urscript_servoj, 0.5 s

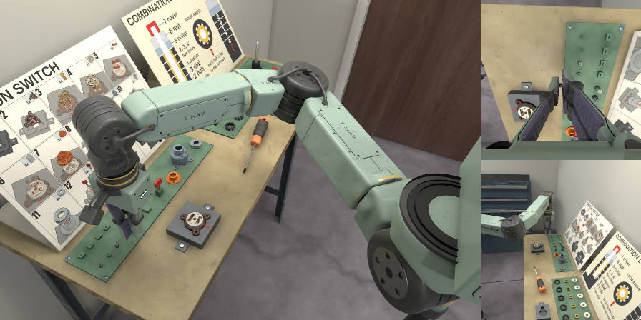R joints 47 96 -78 109 -81 99 -28, 688 66 890, 1 0 -100, 100 3 1, 4. Torso joints 611. Base. Camera 359 332 1457, 28 -65 -71, -90 -43 4
servoj([0.8177, 1.6725, -1.3661, 1.9045, -1.4180, 1.7197, -0.4919])
rq_move(246)
set_torso([0.611])
set_base([0.000, 0.000, 0.0000])

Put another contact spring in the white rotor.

servoj([1.1155, 1.6987, -1.3548, 2.1200, -1.3526, 1.6815, -0.5702])
rq_move(255)
set_base([0.000, 0.000, 0.0006])
